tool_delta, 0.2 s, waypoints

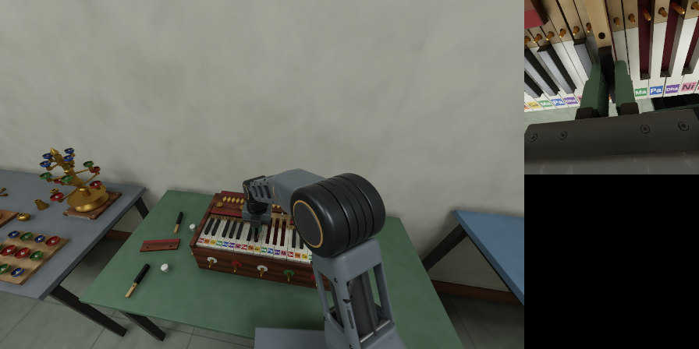R -16 588 438, 0 100 0, 99 0 -17, 11. Base. Camera 792, 0 62 79, 100 0 0

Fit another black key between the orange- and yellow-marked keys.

R500500505500500500489 B500500500
